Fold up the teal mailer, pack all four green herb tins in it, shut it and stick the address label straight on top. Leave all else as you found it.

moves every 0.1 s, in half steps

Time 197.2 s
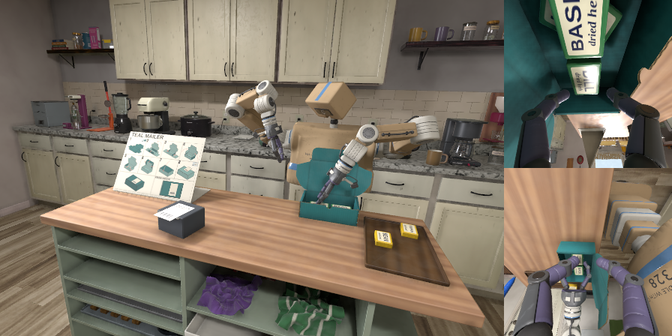C516 R532566528533594489531500595026t500479646i500521646e482516580 L571600503456588514470500405058t500537646i500463646e658527496

L501464499
L501486501
Le497494503
hold
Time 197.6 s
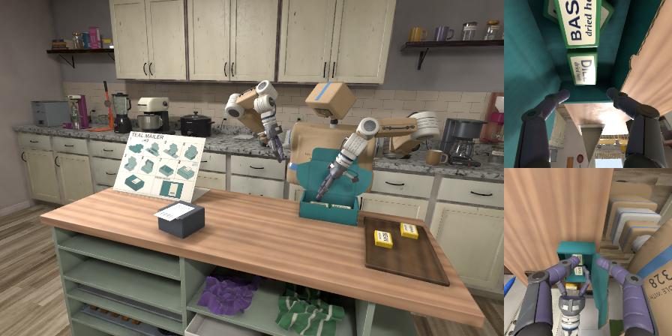C516 R532566527533594489531500595026t500479646i500521646e482516580 L571595502456588515470500405058t500537646i500463646e658524497

hold
hold
hold
R518486497499500504500e521480492 L536470484499500499500t500488500i500512500
R534474492501500508500e539462489 L567442466497500497500
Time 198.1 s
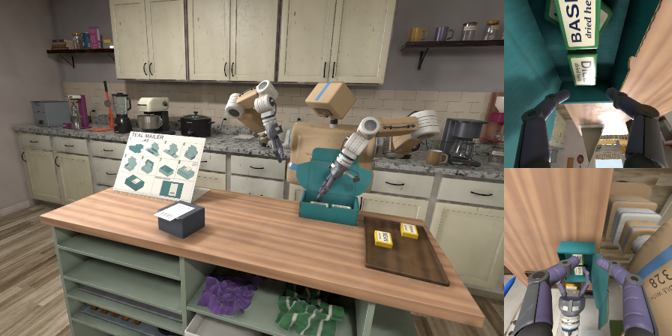C516 R534565527531594489531501595026t500479646i500521646e486511579 L575591499456589514470500405047t500532646i500468647e665521498

R545474494499500510500e545458492 L583430461495500493500t500488500i500512500
R544482501499502510500e540464498 L580432461494500489500t500498499i500504499
R539494513501502508500e531472501 L574432464493500486500t500491497i500513496
R538502520499500507500e524478503 L576432468493500486500t500497499i500505499
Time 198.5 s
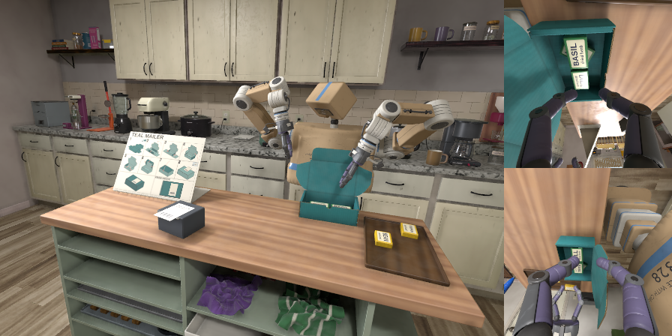C516 R542562527524596489532503595026t500479646i500521646e492506579 L591578492462592510470498405030t500524645i500477645e672513503

R537508525498500509500e520480504 L582434479492500485500t500489498i500514496
R537512527499500510500e520482504 L588436495492500485500t500501502i500497502
R536514529501500508500e520488499 L589442511493500486500t500496500i500507499
R531512525500500506500 L590450528493500486500t500505502i500494503
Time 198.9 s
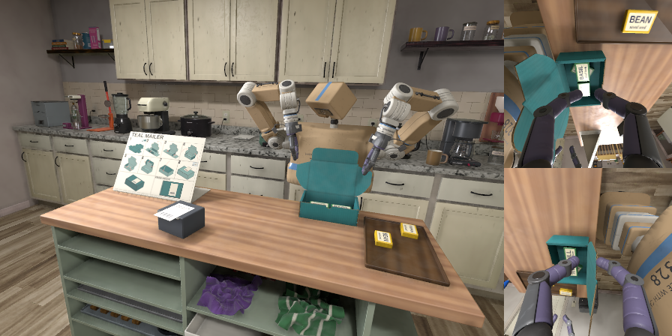C516 R550565532517598488532506595026t500479646i500521646e497502580 L609565490471595505470496405019t500519645i500484645e681504513

R521506516500500503500 L584464550492500485500t500503501
R507502507 L567486570493500486500i500494502
R500500503500500500500 L541514587495500488500
R499498501 L515534588e526506504
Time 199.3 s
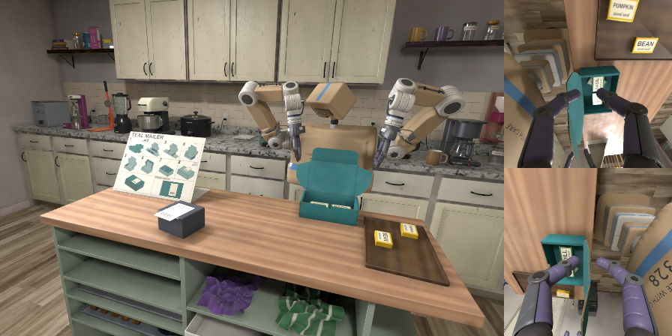C516 R552566534516598488532506595026t500479646i500521646e498501579 L624562503479598500469493405025t500521646i500480647e692502520

L504526556
L501508520
hold
hold
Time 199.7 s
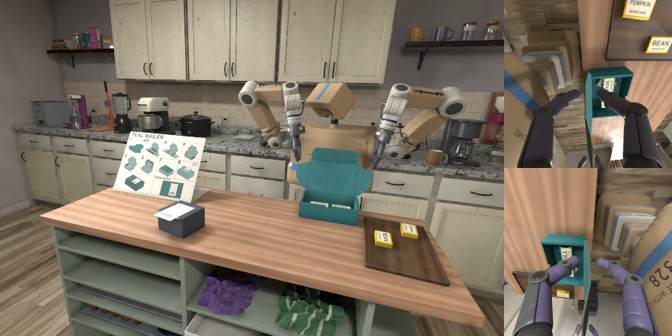C516 R552566534516598489532506595026t500479646i500521646e498501579 L624566510480598500469494405025t500521646i500479647e694503520

hold
hold
hold
L497498503
L496498504
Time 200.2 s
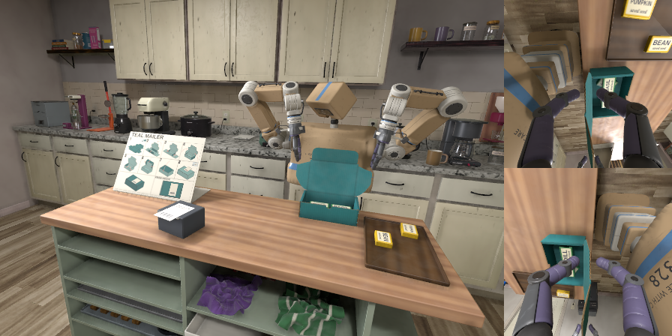C516 R552566534516598488532506595026t500479646i500521646e498501579 L624566510480598500469494405025t500521646i500479647e694503520

hold
hold
hold
R507536495 L492536501499500499500
R511568488499498501500 L484570500
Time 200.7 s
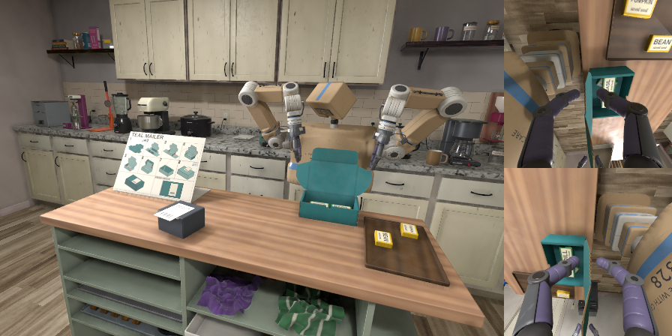C516 R553569534516598488532506595026t500479646i500521646e498502577 L623569511481598500469493405025t500521646i500479647e693503518

R506550490 L489552498
R503514500
hold
hold
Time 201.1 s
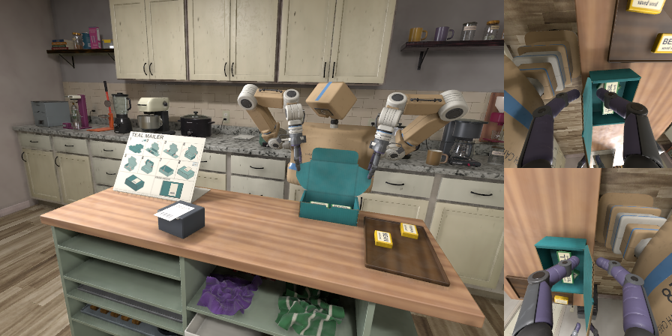C516 R554576532515598488531507595026t500479646i500521646e497505574 L622576510481598499469493405026t500521646i500479647e691506515

L500498503
hold
R499498499
R499498499
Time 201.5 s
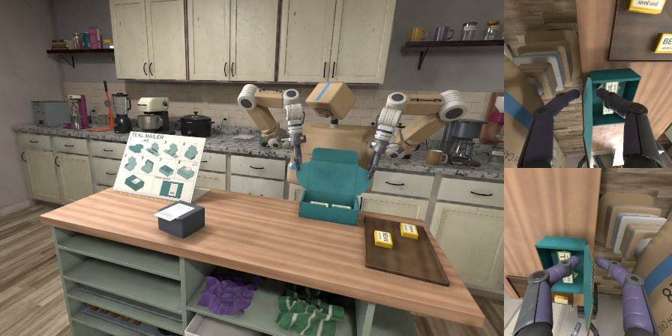C516 R554576532515598488531507595026t500479646i500521646e497505573 L622576510481598499469494405026t500521646i500479647e691506515

hold
hold
Rt500504500i500496500 Lt500495500i500505500
hold
Rt500504500i500496500 Lt500495500i500505500
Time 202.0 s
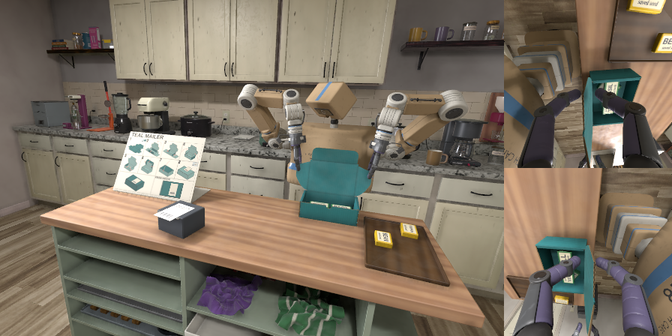C516 R553576532515598488531507595020t500481646i500518646e497505573 L622576510481598499469493405019t500518646i500482647e691506515

Rt500504500i500496500 Lt500495500i500505500
Rt500504500i500496500 Lt500495500i500505500
Rt500504500i500496500 Lt500495500i500505500
Rt500505500i500496500 Lt500495500i500505500
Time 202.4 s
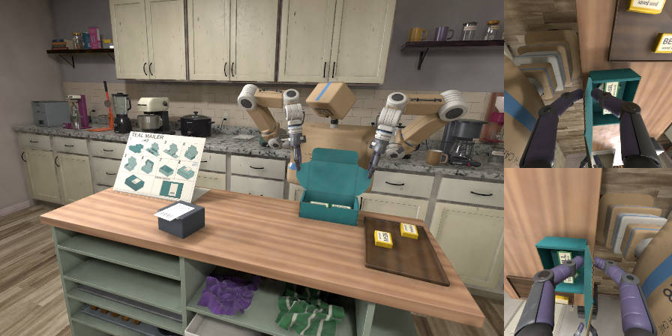C516 R553576532515598488531507595012t500486646i500514646e497505573 L622576510481598499469493405008t500512646i500488647e691506515

Rt500505500i500496500 Lt500495500i500505500
Rt500505500i500496500 Lt500495500i500506500
Rt500505500i500495500 Lt500496500i500506500
Rt500505500i500495500 Lt500493497i500511495
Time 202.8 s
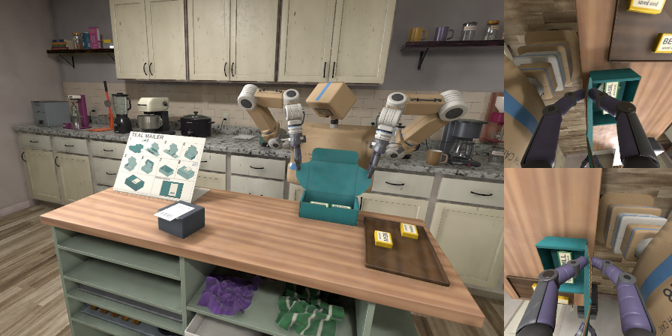C516 R553576532515598488531507595001t500492646i500510647e497505573 L622576510481598499469493405000t500508647i500492648e691506515

Rt500503499i500495498 Lt500486492i500522487
Rt500510495i500484492 Lt500479487i500530480
Rt500517490i500474484 Lt500480488
Rt500519488i500471482 Lt500480488i500530481
Rt500519489i500471483 Lt500480489
hold
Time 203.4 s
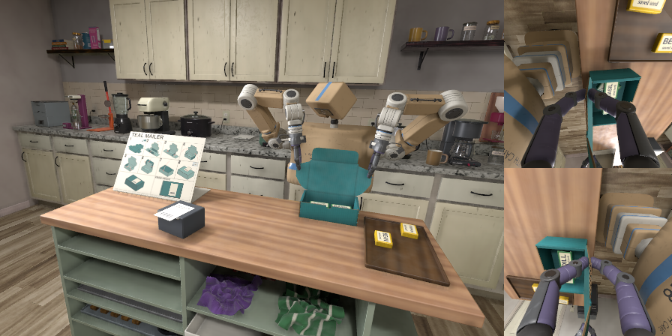C516 R553576532515598488531507595000t500495645i500508646e497505573 L622576510481598499469493405000t500506645i500493646e691506515

hold
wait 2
R500498500500496500500 L500498500500504500500
R497496492501476501500 L497496492500524500500
R495496482501456501500 L492496482500546497500
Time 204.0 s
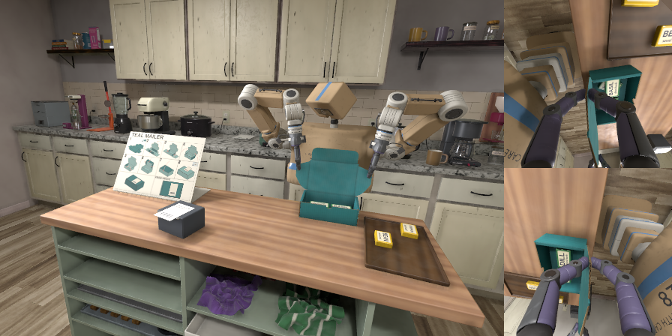C516 R553576530516598491519506598000t500495645i500508646e498505573 L621576509481598502458494410000t500506645i500493646e691506514

R494496476500446503500 L489496477498554496500e471492496
R496496475499444501500 L489496477497556497500e472490499
R500496476496444502500 L486496480496556502500e473494497
R501496474494444500500 L483498480496556502500e470494498
